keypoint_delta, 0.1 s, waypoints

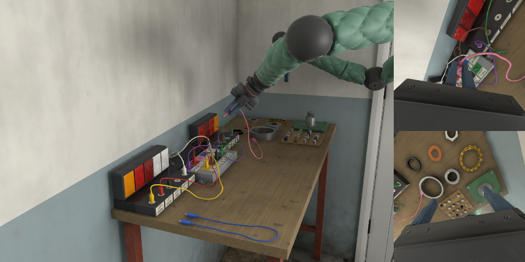R 419 349 1950, 0 100 0, 74 0 67, 110. L 122 390 1520, -63 71 31, 73 68 -7, 12. Camera 604, -1 30 96, 100 3 0

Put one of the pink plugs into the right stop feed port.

R500500500500500499500500499 L458505457492489507508510490
